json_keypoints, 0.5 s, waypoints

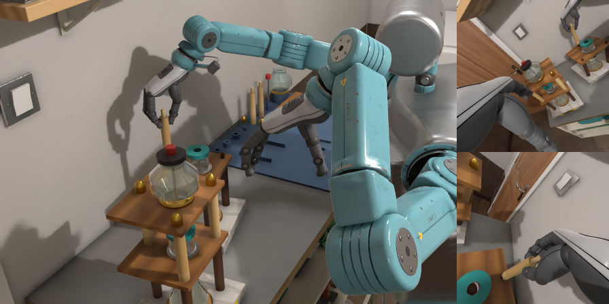R 658 -87 299, 4 0 -100, 87 49 4, 11, tips 15 33 124, 25 61 126, 6 57 125. L 341 269 401, 0 0 -100, -100 0 0, 96, tips 15 12 123, 21 -106 124, 4 -106 125. Base. Camera 280 1045 878, 17 -85 -50, -98 -17 -6
{"right": {"points": [652.8, -87.5, 419.4, 644.7, -94.6, 298.9, 671.5, -79.6, 300.1], "thumb": [15.4, 33.3, 124.0], "index": [25.0, 61.1, 125.6], "middle": [5.8, 56.9, 125.3]}, "left": {"points": [341.0, 269.0, 521.2, 282.7, 268.6, 401.3, 398.7, 268.8, 401.1], "thumb": [15.2, 12.0, 123.1], "index": [21.2, -105.7, 124.2], "middle": [4.1, -106.2, 125.3]}, "base": [0.0, 0.0, 0.000]}

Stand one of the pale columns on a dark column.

{"right": {"points": [652.5, -88.2, 401.7, 649.0, -92.8, 281.4, 666.5, -82.9, 282.2], "thumb": [16.8, 54.2, 116.1], "index": [21.0, 47.1, 119.6], "middle": [5.3, 47.3, 120.2]}, "left": {"points": [341.0, 269.1, 521.2, 282.7, 268.7, 401.3, 398.7, 268.9, 401.1]}}
